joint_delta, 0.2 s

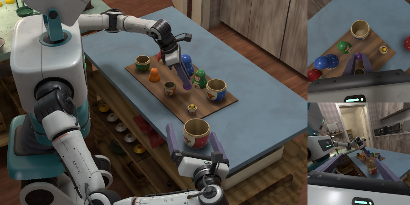R joints 29 55 3 72 -41 107 -48, 427 -339 280, 2 100 -7, 92 -5 -39, 128. L joints 59 37 -58 108 -127 92 46, 532 154 77, 38 -8 -92, -20 -98 0, 25. Torso joints 291. Camera 185 -1261 1214, 11 75 -65, 98 -17 -3

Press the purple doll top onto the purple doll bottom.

L528436483481507513479487
